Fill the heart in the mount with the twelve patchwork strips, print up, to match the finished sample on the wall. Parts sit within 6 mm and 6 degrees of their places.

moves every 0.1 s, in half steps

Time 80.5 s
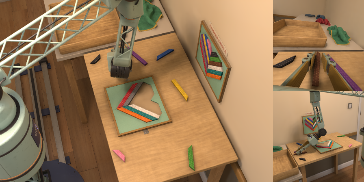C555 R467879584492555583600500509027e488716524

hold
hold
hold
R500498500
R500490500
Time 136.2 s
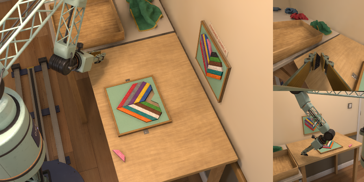C555 R443870567540561568587498451019e443719565

R533488469506474503500
R537494469506474503500
R537496467506474503500
R533496467504474503500
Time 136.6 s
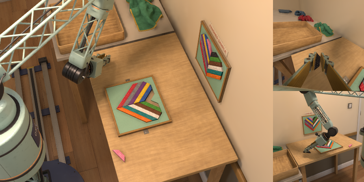C555 R451868561529559575594499465019e471718544

R533496467504474503500
R538496463504472503500
R541496460504470503500
R541496460503470505500
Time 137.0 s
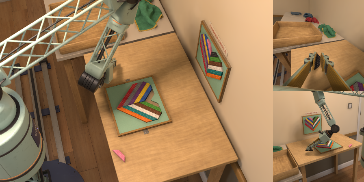C555 R458867553515557581598499482019e492715517

R541494460501470504500
R547496455502466502500
R555498446502462502500
R559498442502460502500
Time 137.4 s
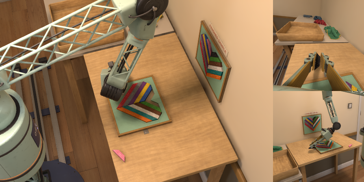C555 R468866544496555583600499505019e506708488

R559498442502460502500
R559502442502462502500
R559504442500462502500
R559504442500462500500
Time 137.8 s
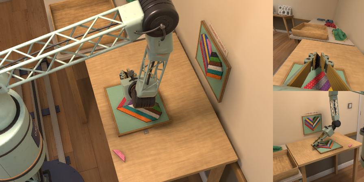C555 R480866531471552580594500534019e513704466

R559506442500462500500
R561508443502462500500
R566508439502460500500
R567510435502456502500
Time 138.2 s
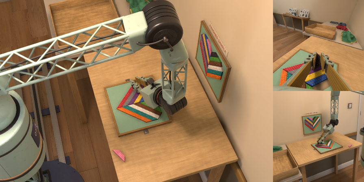C555 R493867518449550569580500560019e516708456

R569514432502454502500
R571514432504454503500
R562512441502460502500
R548510453500468502500
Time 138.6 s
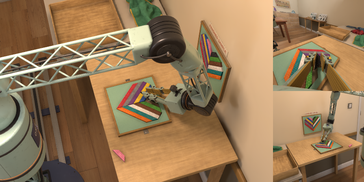C555 R508869503428548550557500582019e519722453

R527506472500480502500
R512502488500490500500
hold
R500500500
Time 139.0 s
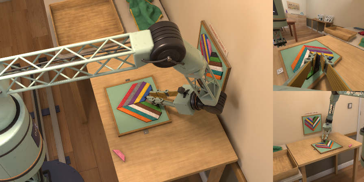C555 R512870499423548542548500588019e519727454

hold
hold
hold
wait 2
R502508498502498502500
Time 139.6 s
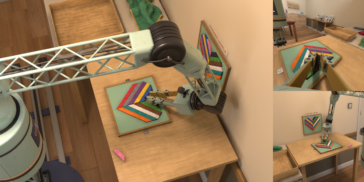C555 R512870499423548542548500588019e519727454

R503516496
R502520498502498502500
R502518500
R500516500500500498500
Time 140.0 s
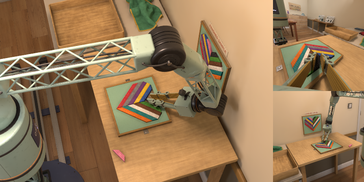C555 R512874499422546541547500588019e520732454

R500512500
R502506498
R504502499498500498500
R502502500495500491500
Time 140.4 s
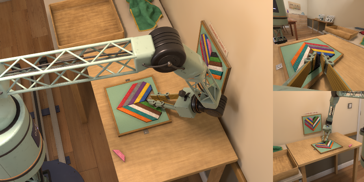C555 R513875498422548541547500588019e520733454

R498502502492500487500
R498502502494500489500
hold
R500500500
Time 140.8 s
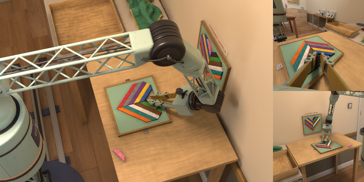C555 R512876499426554540547500588019e519727455

hold
hold
hold
R500500500500500500512
hold
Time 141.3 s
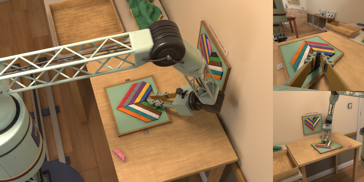C555 R512876499425554540547500588019e519727455

hold
hold
hold
hold
R500496500
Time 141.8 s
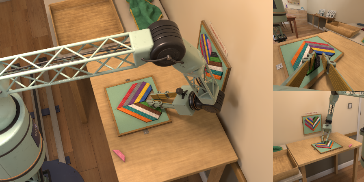C555 R512876499425554540547500588032e519727455

R500488500
R497476493
R492466485500502500500
R485464465500504498500
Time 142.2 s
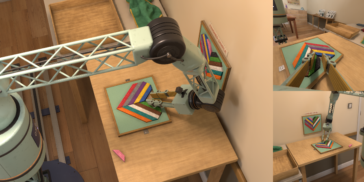C555 R511871497426554540548500588032e519722454

R474468443498508498500
R465476424498510498500
R460484415498510498500
R459490411496508497500
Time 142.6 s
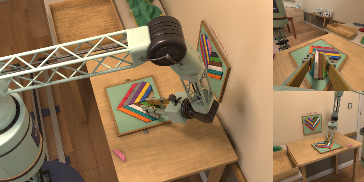C555 R504866483431556546555499584032e518709440

R457494410496508499500
R457498410496508499500
R457502408496508499500
R459504409494508497500
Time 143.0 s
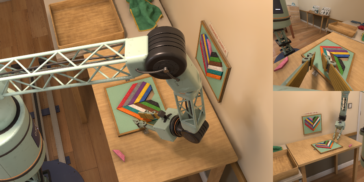C555 R495865463436558551562499579032e517703421

R459508411494508497500
R457512410494508499500
R457516408494508499500
R459516411494508497500
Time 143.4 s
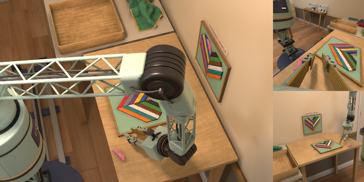C555 R485868444442560555569499573032e514700401

R460516417494506497500
R465516426494504499500
R473512441496504499500
R482508461496502499500
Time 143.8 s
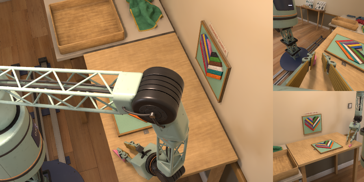C555 R478871428447562558573499568032e510701383

R491504478
R497502491
hold
hold
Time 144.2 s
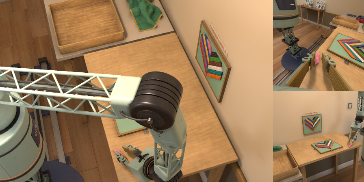C555 R476871425447563557573499568032e509700380

hold
hold
hold
hold
hold
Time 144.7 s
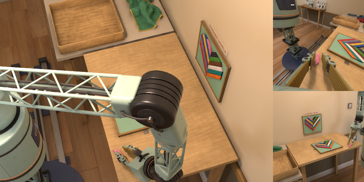C555 R476871425447563557573500568032e510700381

R498510502
R495522503
R495530505
R493530507
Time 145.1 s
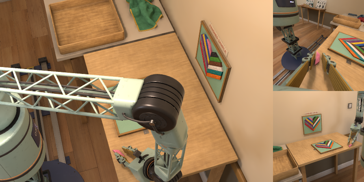C555 R475876426447563557573500569032e511704381

R495524505
R498516502
R500508500
R500504500
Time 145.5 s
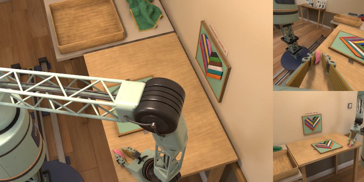C555 R475879427447563557573500568032e512708381

hold
hold
hold
R500500500500502500468
hold
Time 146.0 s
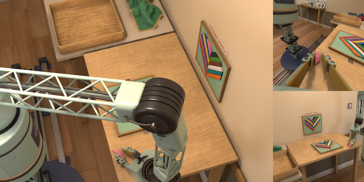C555 R475879427447563557574500568028e512708381

R500500500500500500500
hold
hold
hold
R500494500
